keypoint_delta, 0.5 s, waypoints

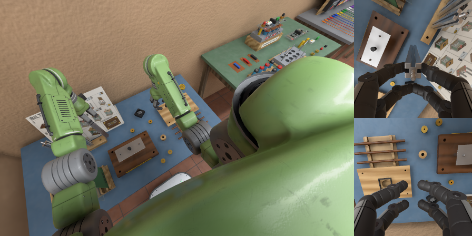R -79 614 414, 0 100 0, -87 -1 -50, 15, tips 18 -16 147, 18 15 146, -18 15 146, -18 -15 146. L -424 598 324, -1 100 0, -85 -1 52, 16, tips 18 16 145, 18 -16 145, -18 -5 141, -18 5 141. Base. Camera 1671, 0 88 47, 100 0 0

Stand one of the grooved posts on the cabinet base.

R540499525499501498506501503t500501500i500500500m500500500r500500500 L615481501510499479491499518t500470483i500542473m500529480r500471480
